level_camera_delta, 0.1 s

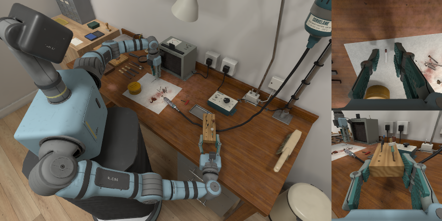R 164 753 443, 13 7 99, 99 0 -13, 58. L -107 802 985, 0 100 -1, 74 0 -67, 30. Camera 846, -4 77 64, 100 5 0

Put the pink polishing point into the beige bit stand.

R500500500500500500490 L500500499500500500479
